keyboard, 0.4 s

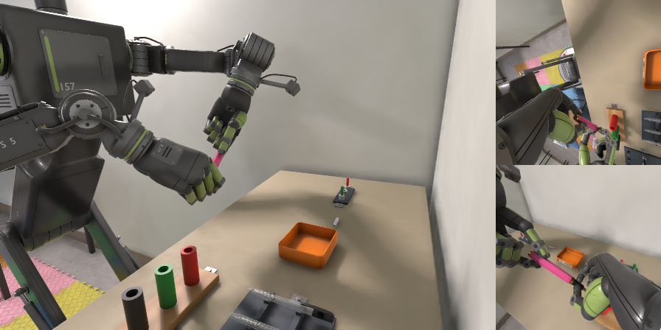R -87 184 480, 19 83 53, 94 1 -35, 0, tips 18 35 106, 19 54 108, 7 45 62, -10 42 56, -22 41 52. L -61 127 552, -31 59 -75, 33 -67 -66, 2, tips 17 -34 124, 16 -57 124, 7 -45 63, -10 -43 56, -22 -42 51. Base. Camera 1087, -1 27 96, 100 4 0

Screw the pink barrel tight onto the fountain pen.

L> d3 f2 k15 e26 l36 x2
